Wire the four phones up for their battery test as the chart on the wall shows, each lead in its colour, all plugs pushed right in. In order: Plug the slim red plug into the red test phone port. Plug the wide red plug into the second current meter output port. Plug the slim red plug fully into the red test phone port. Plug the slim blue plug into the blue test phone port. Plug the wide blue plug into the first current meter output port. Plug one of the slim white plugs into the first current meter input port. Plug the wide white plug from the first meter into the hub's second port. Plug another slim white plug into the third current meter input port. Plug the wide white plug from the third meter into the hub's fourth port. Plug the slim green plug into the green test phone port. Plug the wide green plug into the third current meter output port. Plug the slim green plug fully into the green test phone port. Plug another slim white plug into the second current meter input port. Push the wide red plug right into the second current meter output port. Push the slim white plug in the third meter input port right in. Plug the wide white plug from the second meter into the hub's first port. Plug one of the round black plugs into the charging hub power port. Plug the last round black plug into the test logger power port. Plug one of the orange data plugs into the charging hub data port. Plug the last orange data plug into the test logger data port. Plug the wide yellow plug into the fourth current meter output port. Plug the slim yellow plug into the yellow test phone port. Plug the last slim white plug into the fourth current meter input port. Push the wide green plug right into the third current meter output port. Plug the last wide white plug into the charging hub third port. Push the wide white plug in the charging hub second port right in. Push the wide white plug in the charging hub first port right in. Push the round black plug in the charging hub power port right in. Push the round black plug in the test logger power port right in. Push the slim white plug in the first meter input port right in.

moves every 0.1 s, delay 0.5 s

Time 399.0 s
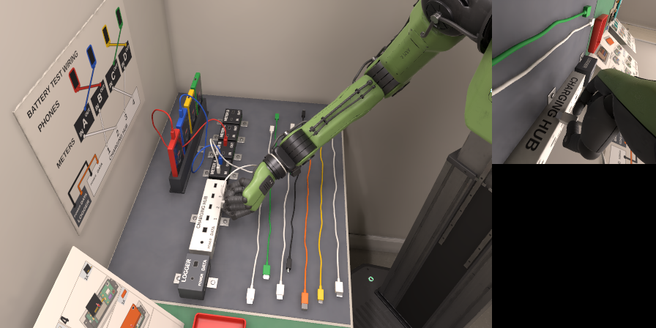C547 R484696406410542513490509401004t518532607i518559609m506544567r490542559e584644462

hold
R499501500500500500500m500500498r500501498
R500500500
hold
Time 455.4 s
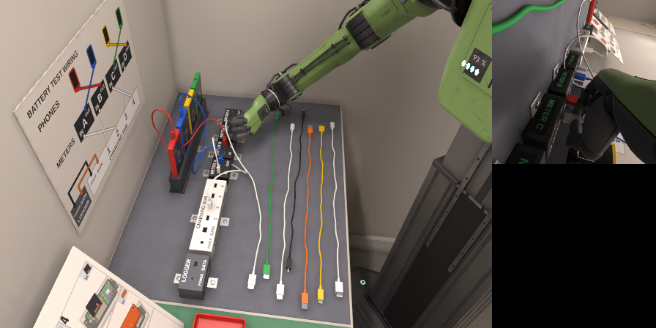C547 R483696469408540505491492401001t515535606i518558608m506545563r489543555e571620477

R499504502500501500500
hold
hold
Rt507520488i505480486
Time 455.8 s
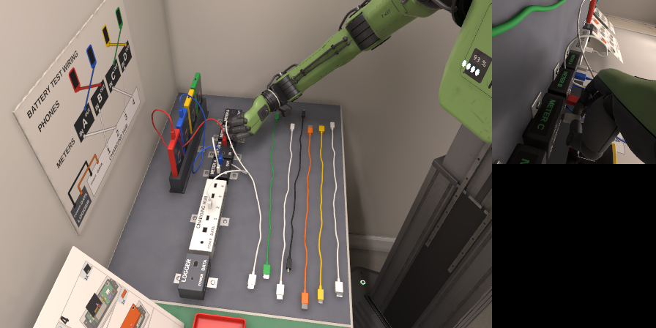C547 R483696469408539505491492401001t515535606i518558608m506545563r489543555e570621476

hold
Rt506516491i504484489
R500502501500500501500t502506497i501493496
Rt500499500i500501500
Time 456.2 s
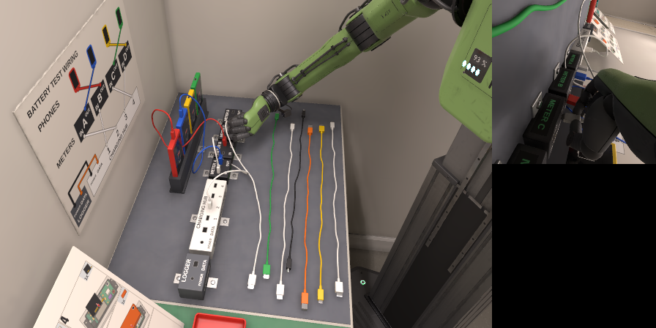C547 R483696469408539505491492401001t515535606i518558608m506545563r489543555e570621476

R500501501501500501500t500498500i500502500
R500499501501499501500t500496501i500503500
R499495500500498501500t500497501
R499491500500497500500t500499500
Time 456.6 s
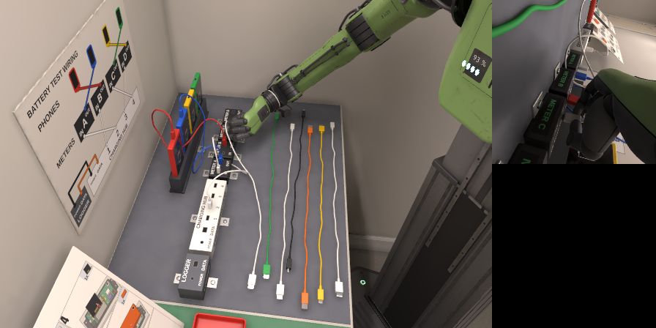C547 R483696469408539505491492401001t515535606i518558608m506545563r490543555e570621476

R497490499500497499500
R496491499500498499500
R497494500t501500500i500501500m500499503r500499503
Rt502500501m500499507r500498506
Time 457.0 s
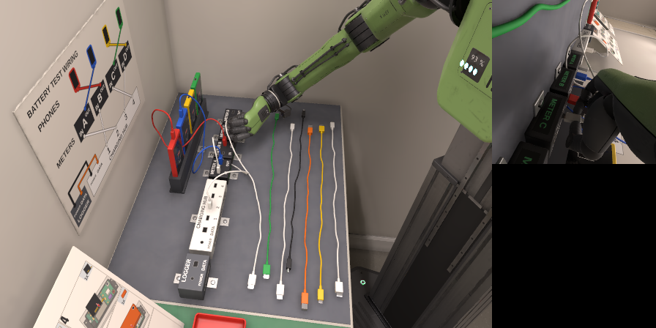C547 R483696470407537504492493401005t515533606i518561608m506545563r490543555e570621476

Rm500498507r501497507
Rt502500500m500499507r500498506
Rm500500505r500500505
Rt501505500i500494500m500501504
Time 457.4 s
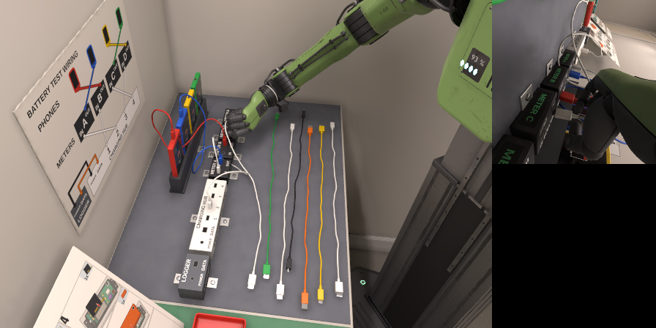C547 R482693469408538501496493400006t515532606i518562608m506545563r490543555e570618479

hold
R500500499500500500500
Ri501494499
Ri501494499
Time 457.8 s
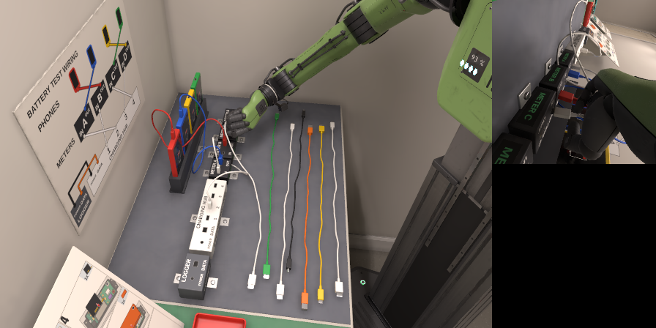C547 R482692470408538501496493400005t517532606i518562608m506543571r490540563e569618479

Rt500501500
Rt500499499i500498499
Rt501505496i501493496m500500498r500500499
Rt501510494i502489493m500500497r500500497
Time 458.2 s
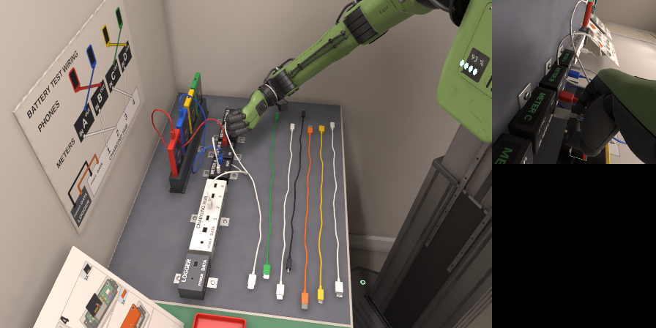C547 R482692469408538501496493400000t517537607i518557609m506544574r490541566e569618479

Rt502513493i503487492m500500497
Rt501512494i502489493m500500497r500500497
Ri502489493m500500497r500500497
Rm500500497
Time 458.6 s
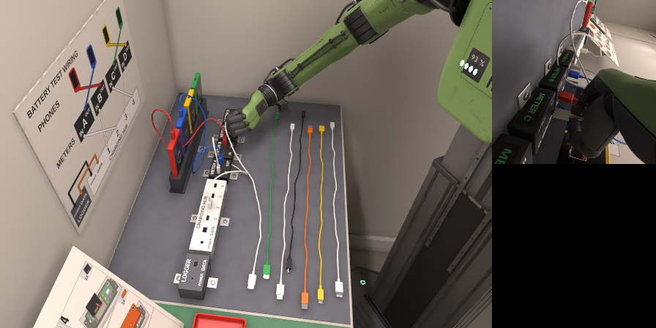C547 R482692469408538501496493400000t517536606i519554608m506544574r490541566e570618479

Rm500500497r500501497
Rm500500497r500501497
hold
Rm500500497r500501497
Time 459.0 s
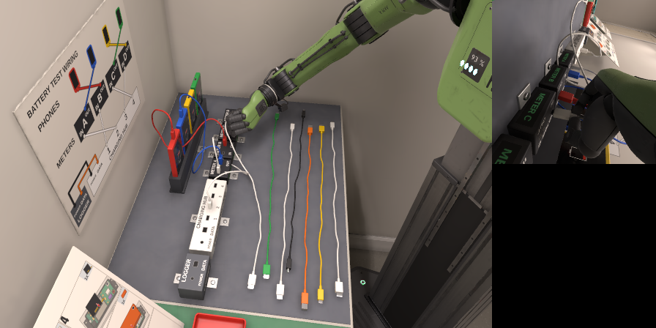C547 R482692469408538501496493400000t518538605i520552607m506544570r490541562e570618479

R501501500
R501502501500501501500
R501503501m500501498r500501499
R501504502500502500500
R500505503
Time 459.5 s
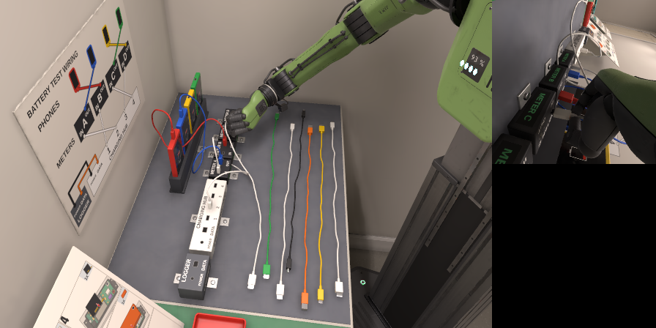C547 R482692469408538501496493400000t518538605i519552607m507544566r490542558e570618479

R500506503
R501507503501502500500
R501507503
R501508503
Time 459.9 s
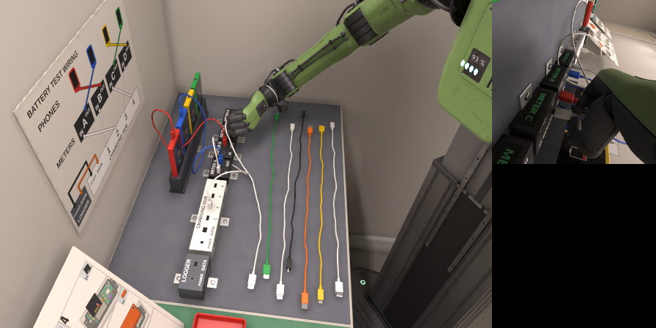C547 R482693469407537501496492400000t517539605i519552607m507544564r490543556e569619478

hold
R501505502500501500500i502489494
Rt503509496
Ri502489493
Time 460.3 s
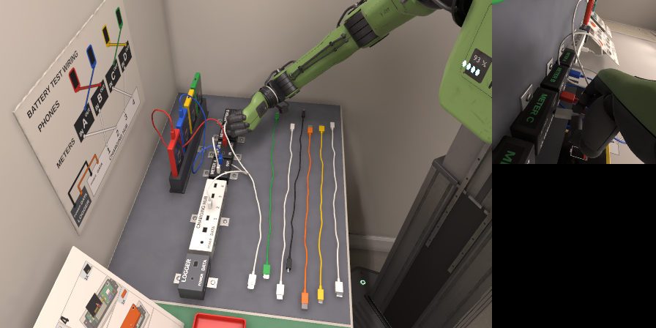C547 R482693469407537502494492400000t516540604i519553607m507545562r490543556e569619477

Rt503510495
R500501501m500500501
R500500500t503505498i501496496m500499504r500499503
R500499500500499500500t502496501i499507499m500498508r500499505
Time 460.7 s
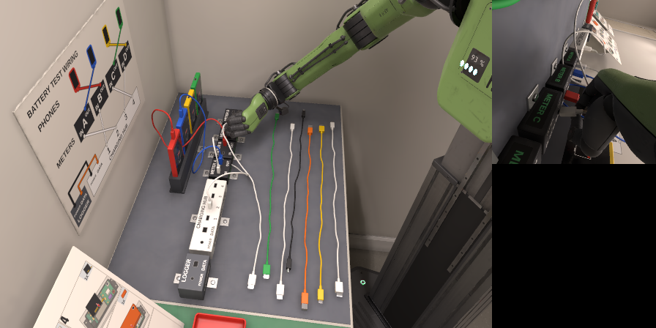C547 R482695470407537504493493401000t516541604i520549606m507545562r490543556e569620477

R501498500t502490502i498513501m500499507r500497508
R503498499500499500500t501490502i497513500m500498509r500499506
R507498495499497499500i497510500m499501509r500499505
R511497492499496499500i498506499m499501509
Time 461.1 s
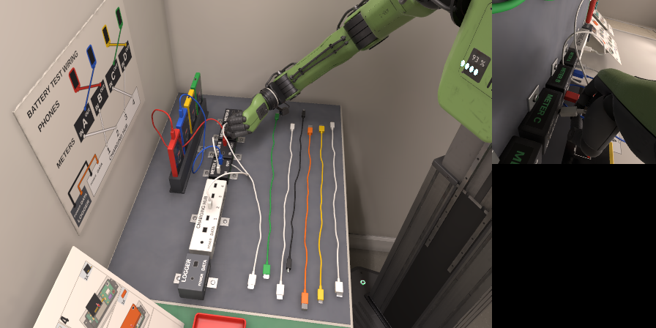C547 R482695470407537504493493401000t516541605i520549607m507545562r490543556e569620477

R513495493499495500500i499502500r500499502
R513493495499494500500i500498500m500501501
R509495497m500500498
hold
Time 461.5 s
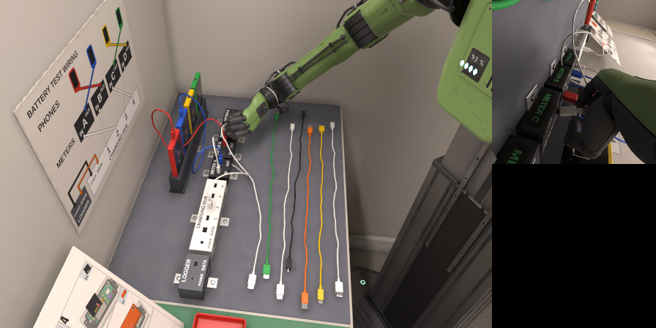C547 R482694470407537503494493400003t518534606i518561608m507543569r490541563e570620477

Ri500498500m500500498
hold
R502498500499499500500t500497500i500502500
R512494500498495498500i500502500
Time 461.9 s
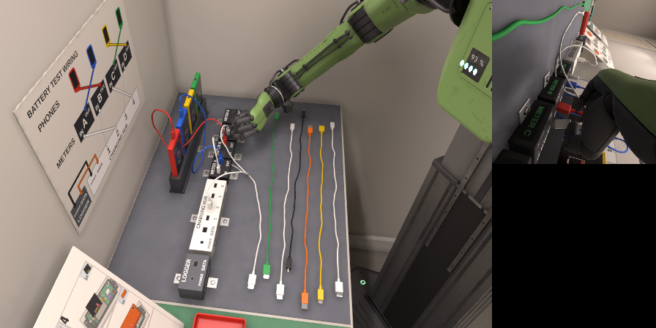C547 R487692467408538496501491400009t517531607i517566608m506544578r490540566e572617480

R523488499496491495500
R528481493489489491500t500499500
R529477486482489488500
R527478481479490486500
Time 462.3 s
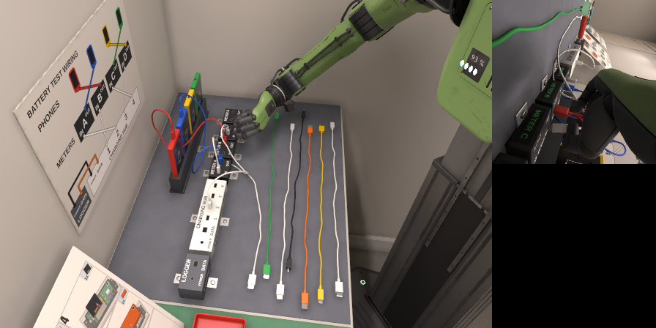C547 R488692466408538494502491400008t518531607i518564608m506544575r490540566e573616480

R526480481478492484500
R528482482478493483500
R531482483478493483500
R533483484479493483500
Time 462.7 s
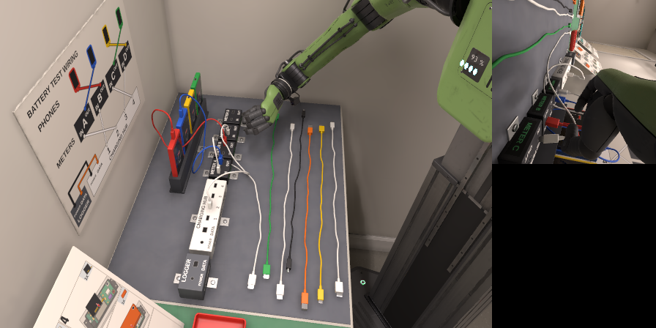C547 R496687465412544481512482402011t517528607i518566608m506544575r490540566e574610485

R533484485481494483500
R527487489485495486500
R518491494490496491500
R509495497
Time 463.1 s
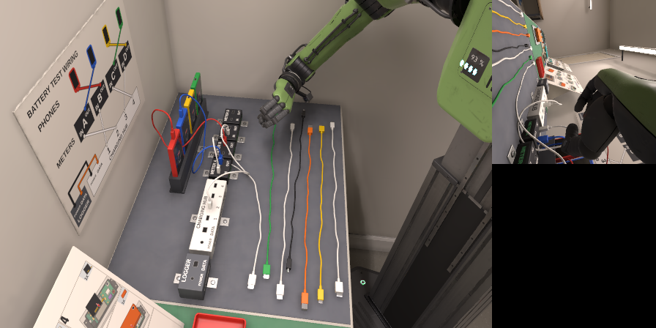C547 R509679456427552456515449415011t517528607i518566608m506544575r490540566e576606488

hold
R500500500500500500500
hold
B500500501
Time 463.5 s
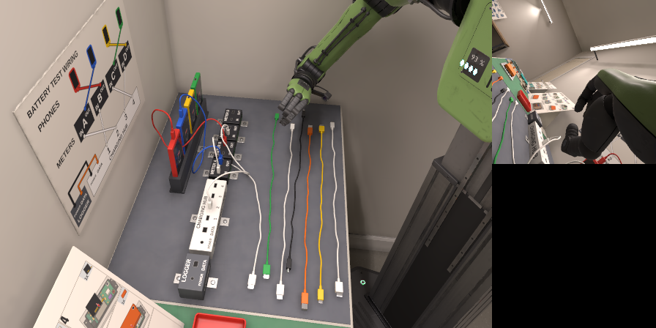C547 R523673449445553436507426433011t517528607i518566608m506544575r490540566e580605488

B498500508
B496500520
R500499499 B493500533
B490500545
R499499499 B487499556
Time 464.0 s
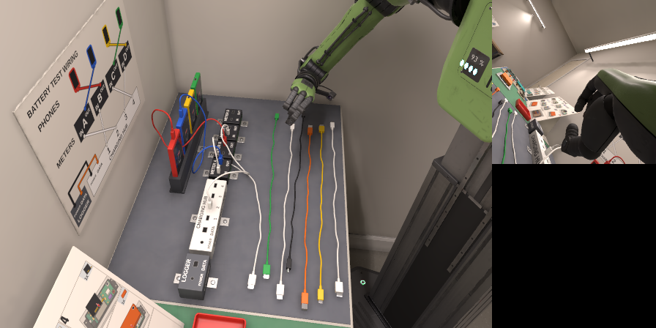C547 R525672449447552433505423437011t517528607i518566608m506544575r490540566e581604488

B486499564
B485499570
B484499574
R500500499 B483499576
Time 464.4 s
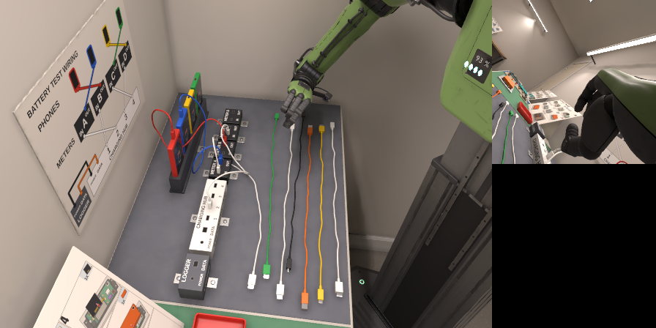C547 R523672445451552430509423437011t517528607i518566608m506544575r490540566e576604487

B483499575
B484499572
B486499567
B488499559
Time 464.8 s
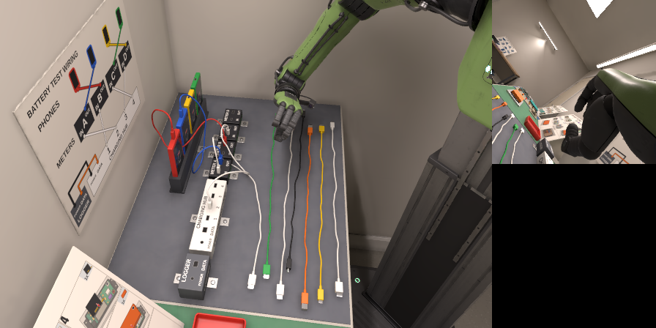C547 R518672431465552422521423440011t517528607i518566608m506544575r490540566e563604483

R500500500 B490499549
B492499538
B494500525
R500500501 B497500511
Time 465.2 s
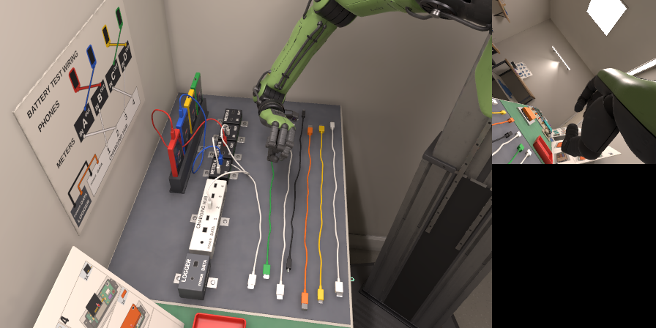C547 R516672413483552416533423446011t517528607i518566608m506544575r490540566e548604474

R500500502
hold
hold
hold
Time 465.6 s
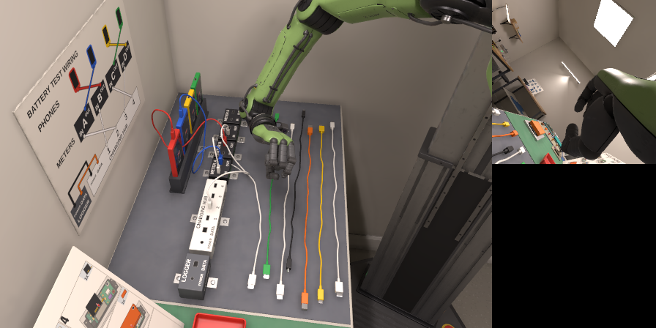C547 R516672401496552415541423452011t517528607i518566608m506544575r490540566e539604466

hold
R500501500
R500507500e500507500
R500516500e500516500
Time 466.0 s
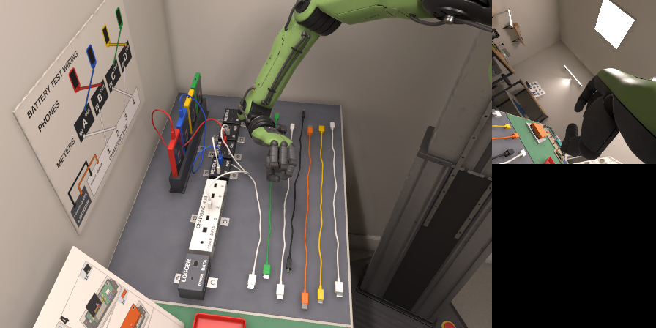C547 R517672400498552414542423452011t517528607i518566608m506544575r490540566e538604465

R500523500e501522500
R500527500e502524500
R500526500e502524500
R500522499e499522500
R500514499e498515500
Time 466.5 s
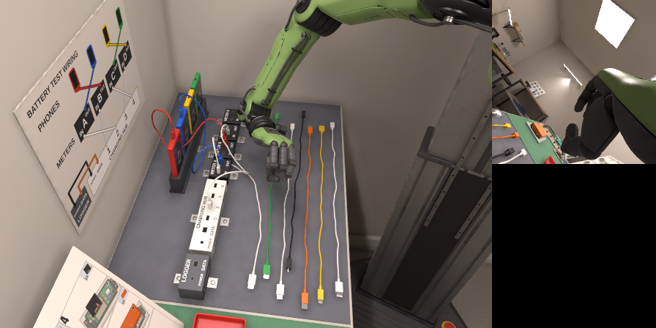C547 R517673400497552415542423452011t517528607i518566608m506544575r490540566e538605465

hold
hold
hold
hold
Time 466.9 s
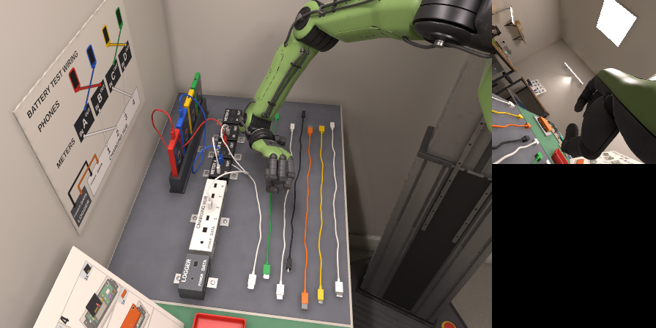C547 R517684400497552415542423452011t517528607i518566608m506544575r490540566e538616465

hold
R502503511501500501500
R504505525503500502500
R506506540505500504500
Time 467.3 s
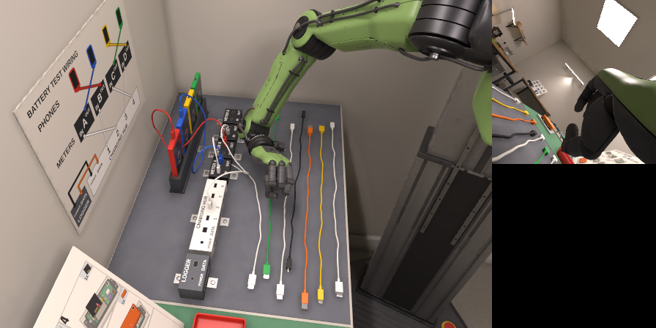C547 R517687400498552414542423452011t517528607i518566608m506544575r490540566e538619465

R505506550506500506500
R504505555507501508500
R501504556508501509500
R497502555510501510500
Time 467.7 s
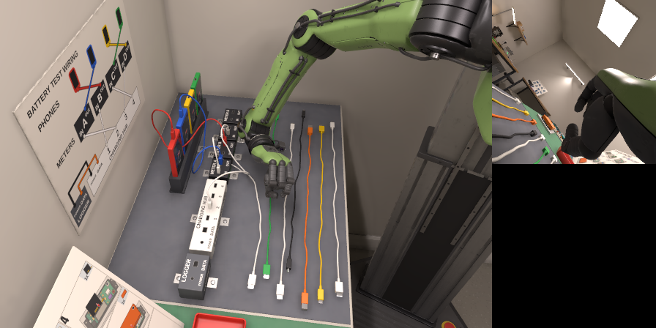C547 R517688402497552415542424452011t517528607i518566608m506544575r490540566e538619465

R492500555511500512500
R485500552511500514500
R478500548512501516500
R469502543513502518500
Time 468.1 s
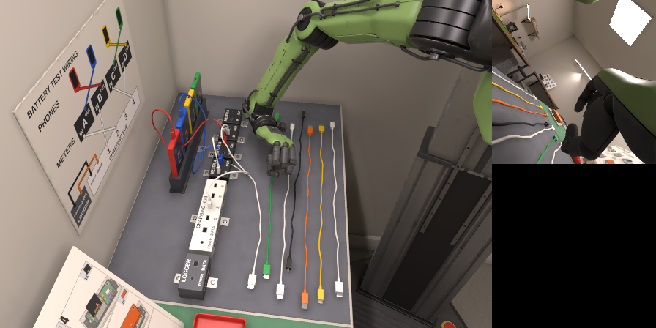C547 R519690422492559420548432445011t517528607i518566608m506544575r490540566e540615469

R462503536514504520500
R456505529514506520500
R455507524513507518500
R464507518511507514500
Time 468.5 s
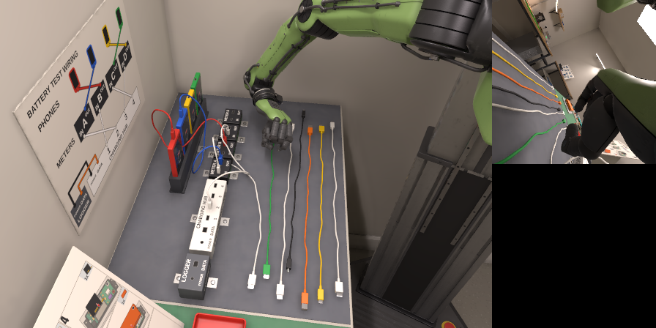C547 R515691446480568429558450436011t517528607i518566608m506544575r490540566e540611471

R476506513508506509500
R489504506
R497502502501502501500
hold
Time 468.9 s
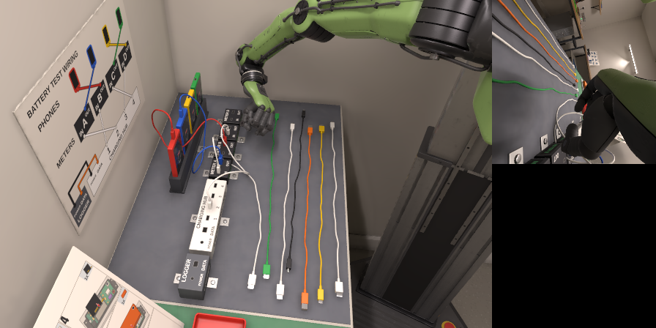C547 R499692463457572445564481426011t517528607i518566608m506544575r490540566e537612469

hold
R498502498501501501500t500501500
R496504497501501502500t500503499i500497499m500500499r500500499
R495504496501501502500t500502500i500498500m500499500r501500500
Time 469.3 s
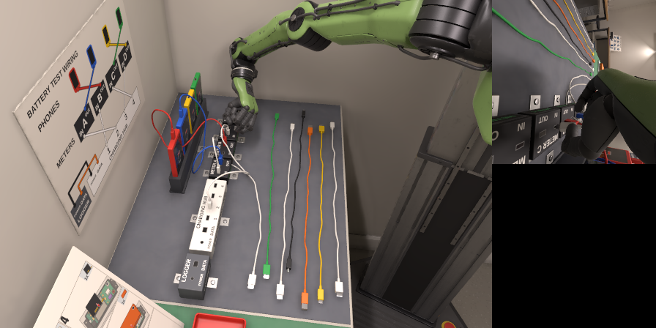C547 R488694469444571457560499420011t517528607i518566608m506544575r490540566e535615466

R495504496t500503499i500497499m500500499r500500499
R494502496500500501500t500501500i500499500m500500501r500500501
R494500496t500502499i500497499m500500499r500500499
R496500497t500498500i500500501m500500501r500500501
